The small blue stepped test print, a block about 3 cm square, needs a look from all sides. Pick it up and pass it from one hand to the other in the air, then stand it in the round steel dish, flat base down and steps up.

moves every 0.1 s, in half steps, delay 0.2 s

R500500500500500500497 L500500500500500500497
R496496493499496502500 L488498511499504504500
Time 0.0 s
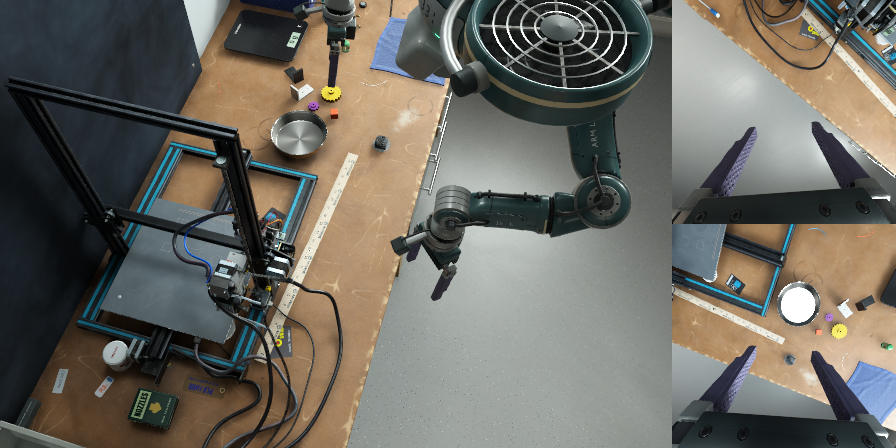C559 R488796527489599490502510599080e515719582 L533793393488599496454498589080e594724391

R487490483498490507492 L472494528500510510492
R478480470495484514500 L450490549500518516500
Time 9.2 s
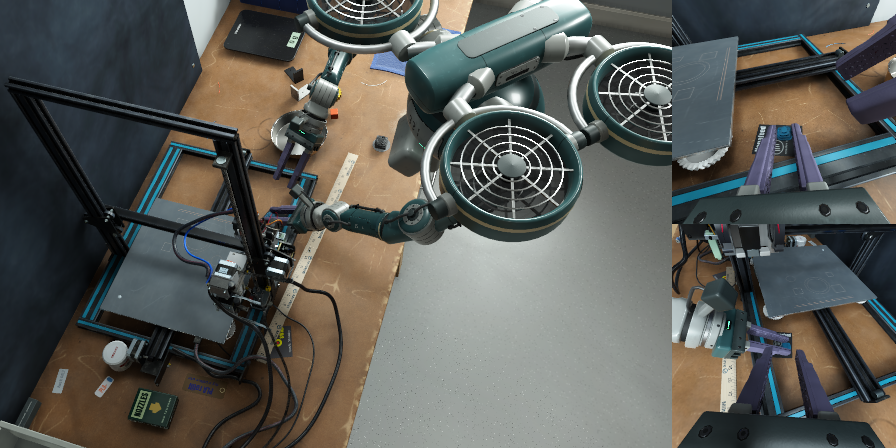C559 R457844482456568441420500560033e504805569 L447866473427557537545500589021e535805432

hold
L514482497e510502467
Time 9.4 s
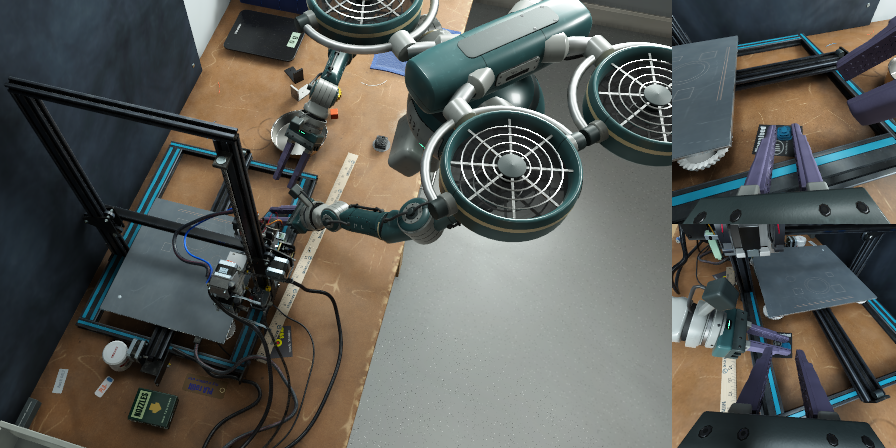C559 R457844482456568441420500560033e504805569 L447866473427557537545500589021e535804432

L524456490e521500437
L531428482492502502500
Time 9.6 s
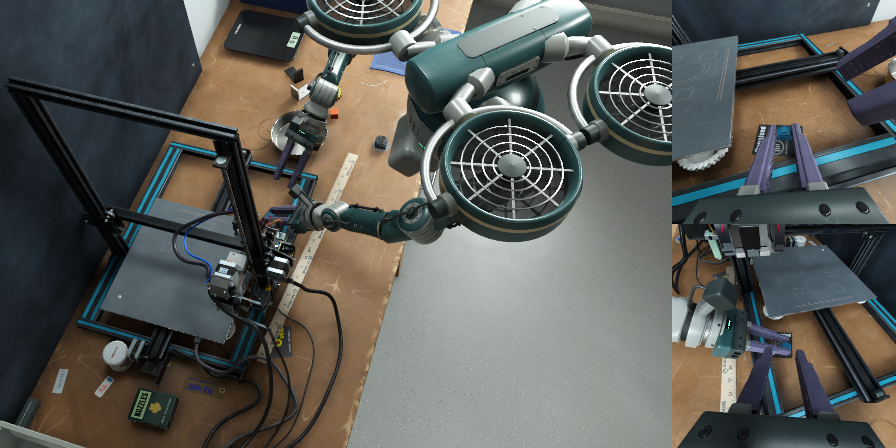C559 R457844483456568441420500559033e504805569 L447866473427558537545500589021e535804432

L530422480483504504500
L519442487473508507500
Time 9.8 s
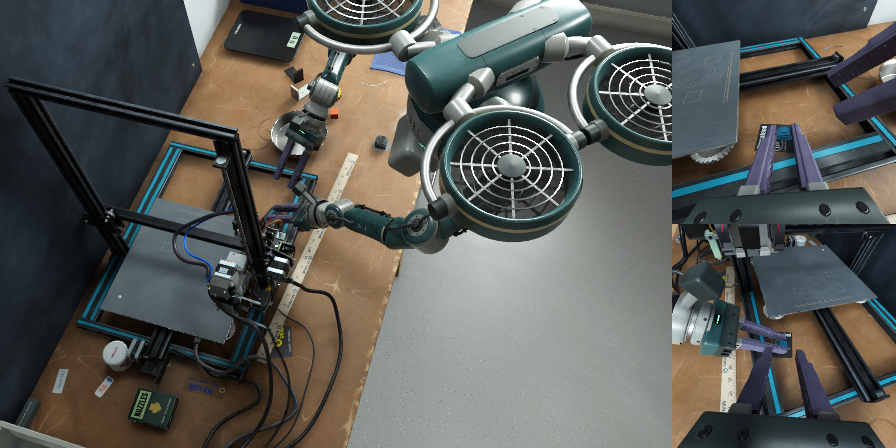C559 R457844482456568441420500559033e504805569 L450861472427558536545500589021e537805426

R500500500500500498500 L509468494467510508500
R499496496497500497500 L501484498463512507500
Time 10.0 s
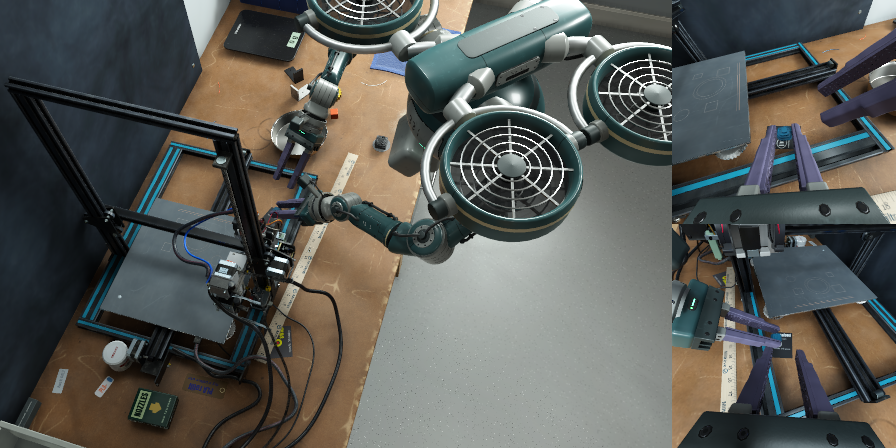C559 R457844482456568441420500559033e504805569 L453853470426559533546508588021e539803419

R498492492496498493500 L499486496463512507500
R496488484495498487500 L499488494463512507500
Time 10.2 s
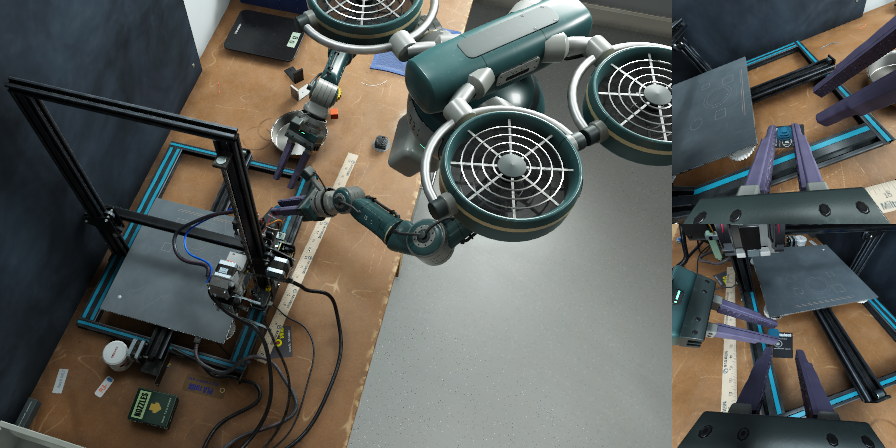C559 R457844482457568441420501559033e504805569 L453850470426561529549520585021e538800417

R495484481494496483500 L499488496461512508500
R496480476491496482500 L499486496461512508500
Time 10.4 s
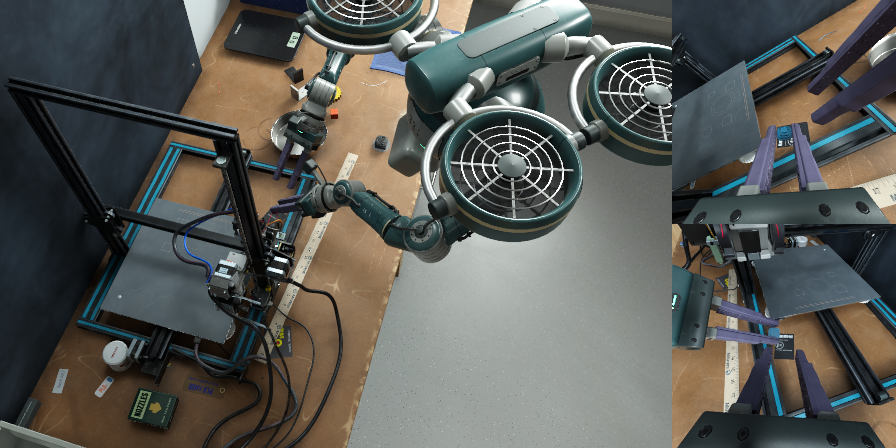C559 R457843481459569440419504559033e503804569 L453849469426562524552532579021e537798417

R497480478491496480500 L499486496463512507500
R497482478491498482500 L499486494463512507500
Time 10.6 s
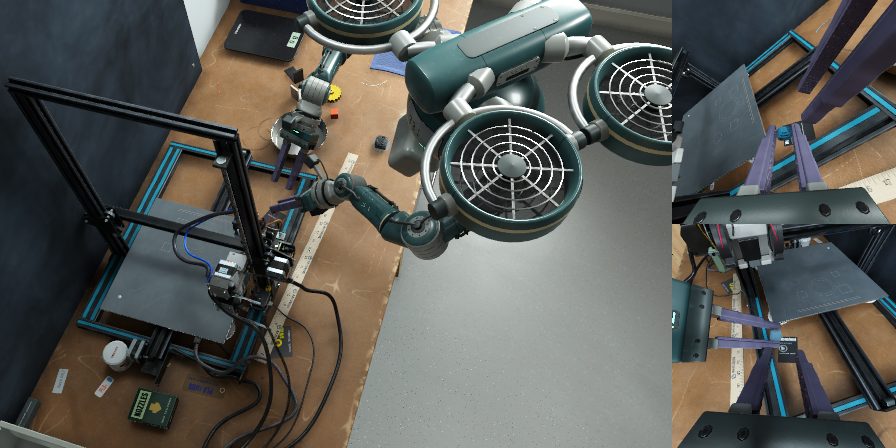C559 R457841479464569438419510558033e501804568 L453848469425563518554544572021e535796418

R497482480492498483500 L499486496465512507500
R498486484495498487500 L499490496472508505500e486476512
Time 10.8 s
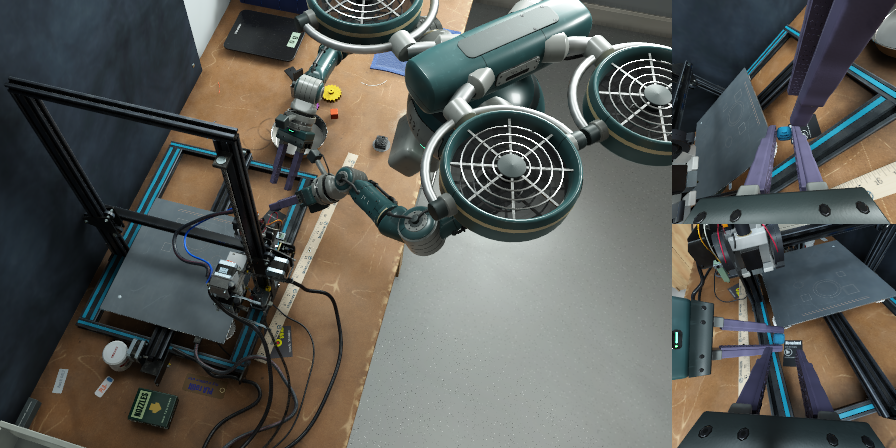C559 R456839477470570435419518556033e499804566 L453846468424563513556554563021e534793419

R498490490496498491500 L500492498481506505500e486474512
Le493484506
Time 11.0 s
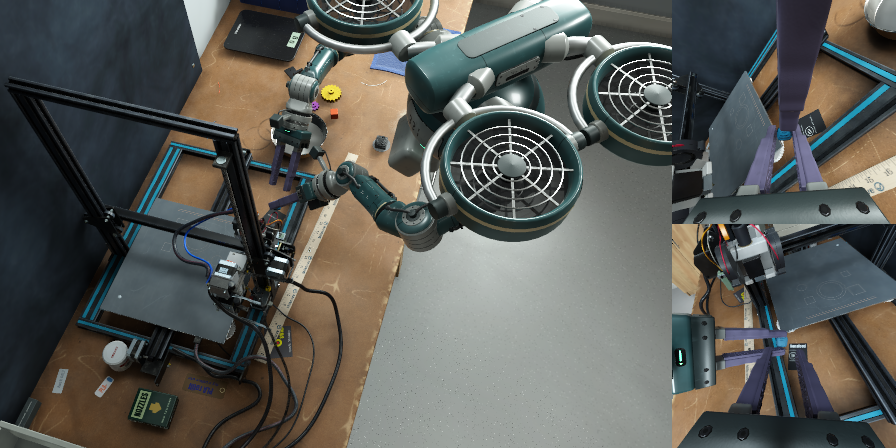C559 R456837475474570433420524555033e498804564 L453845468423563509556562554021e532791420

hold
hold
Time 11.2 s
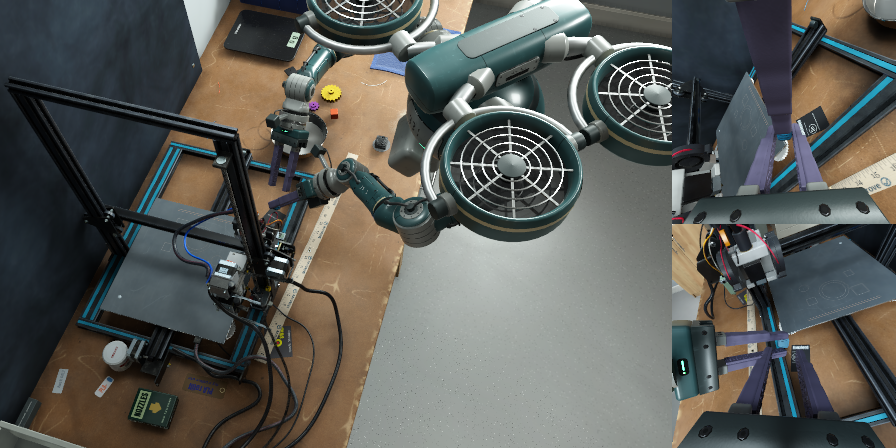C559 R456837474477569432420527554033e497804563 L453844467422562506556566549021e531788422

hold
hold
R499510488
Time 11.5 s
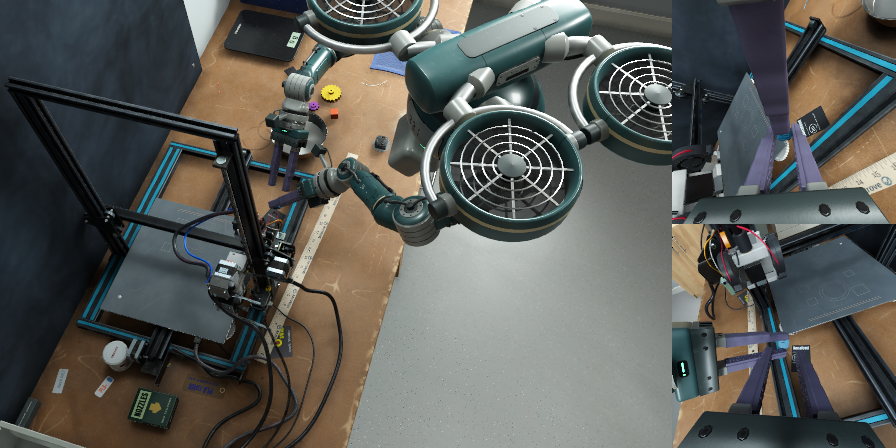C559 R456837474477569432420527554033e497803563 L453844468422562506556566549021e531788422

R495522479
R493528471
R491530471
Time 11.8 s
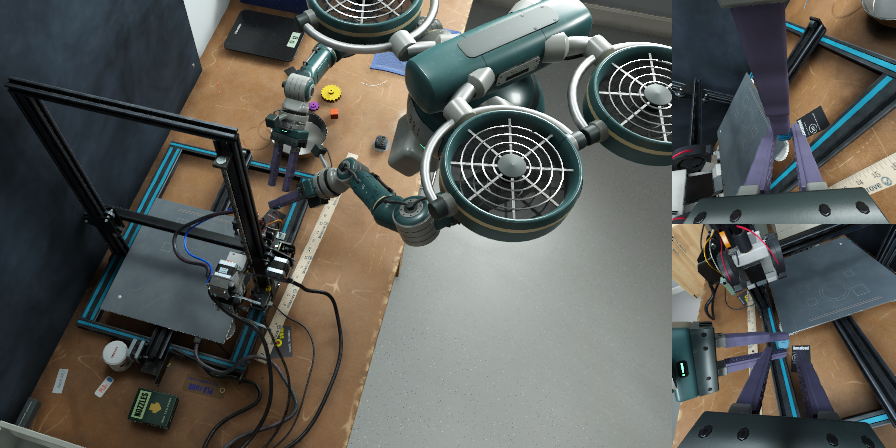C559 R456837473477569432420527554033e496804562 L453844468422562506556566549021e531788422

R491528473
R492524477
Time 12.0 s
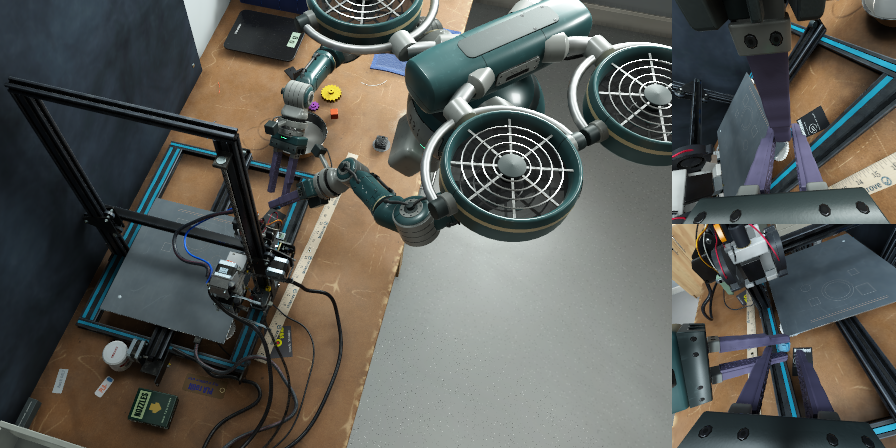C559 R455840471477569432420527554033e496806559 L453844467422562506556566549021e531788422

R495516487
hold
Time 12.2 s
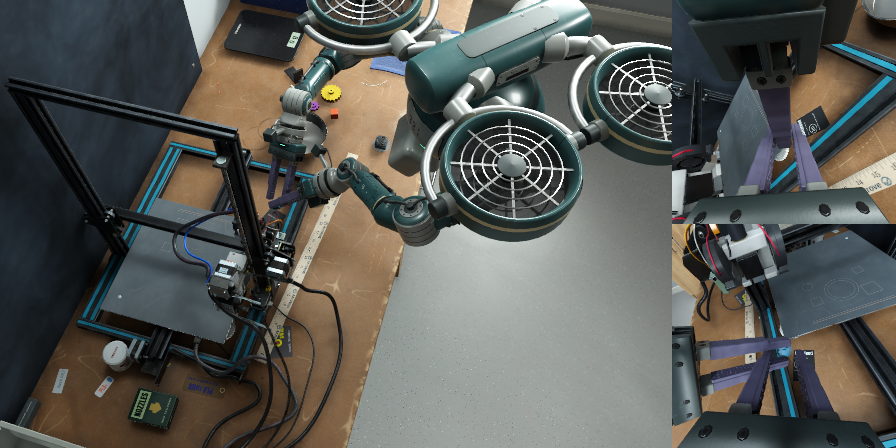C559 R454843468477569432420527554033e496808556 L453844468422562506556566549021e531788422

hold
R500498500502500500486
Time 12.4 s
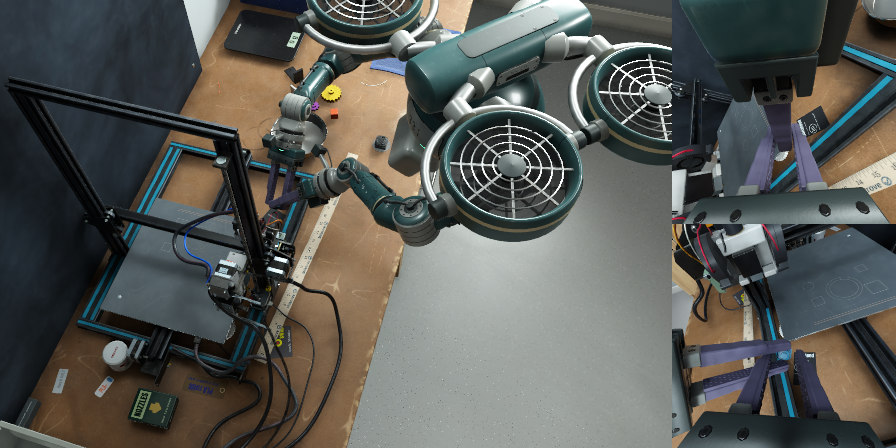C559 R454845466477569432420527554033e496809555 L453844467422562506556566549021e531788422

hold
hold
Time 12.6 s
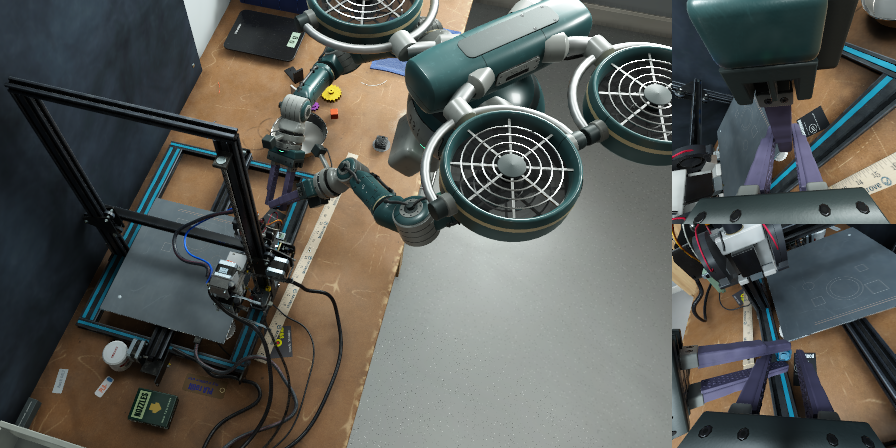C559 R454845466477569432420527554033e496809554 L453844468422562506556566549021e531788422

hold
hold
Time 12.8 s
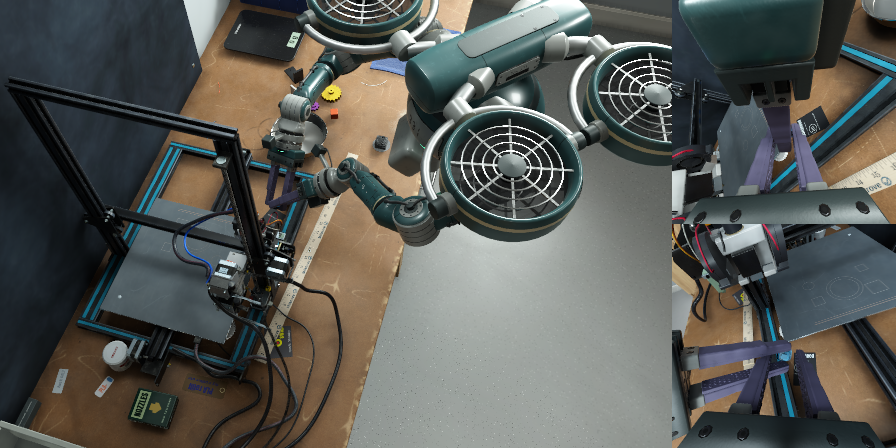C559 R454845466477570432420527554033e495809554 L453844468422562506556566549021e531788422

L500500500498500500500
R500500500500500500496
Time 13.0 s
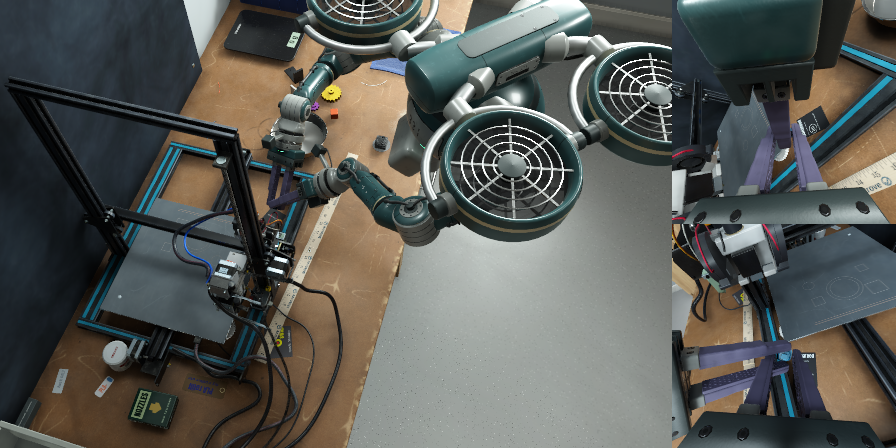C559 R453845466477570432420526555022e495809554 L453844468422562506556566549021e531788422

hold
hold
